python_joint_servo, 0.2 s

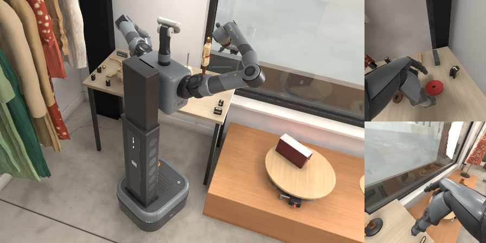R joints 120 88 -81 123 -94 82 -67, 483 -115 473, 33 38 -86, 77 -64 1, 67, tips 17 -10 123, 29 103 124, 6 44 75, -13 40 67. L joints 78 93 -122 78 -110 56 -28, 426 674 70, 34 20 -92, 61 -79 5, 44, tips 17 -5 124, 27 -87 125, 6 -44 75, -13 -40 67. Torso joints 648. Base. Camera -967 -1007 1428, 57 47 -68, 69 -72 8
right.servo_j([2.095, 1.528, -1.416, 2.149, -1.641, 1.425, -1.174])
right.gripper.move(0.067)
right.move_thumb(0.017, -0.010, 0.123)
right.move_index(0.029, 0.103, 0.124)
right.move_middle(0.006, 0.044, 0.075)
right.move_ring(-0.013, 0.040, 0.067)
left.servo_j([1.361, 1.626, -2.127, 1.360, -1.928, 0.977, -0.484])
left.gripper.move(0.044)
left.move_thumb(0.017, -0.005, 0.124)
left.move_index(0.027, -0.087, 0.125)
left.move_middle(0.006, -0.044, 0.075)
left.move_ring(-0.013, -0.040, 0.067)
torso.move(0.648)
base.move(0.000, 0.000, 0.000)

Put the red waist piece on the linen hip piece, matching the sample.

right.servo_j([2.095, 1.530, -1.416, 2.150, -1.641, 1.425, -1.174])
left.servo_j([1.305, 1.573, -2.125, 1.281, -1.884, 0.945, -0.474])
left.move_thumb(0.016, -0.005, 0.124)
left.move_middle(0.006, -0.044, 0.074)
left.move_ring(-0.013, -0.040, 0.066)
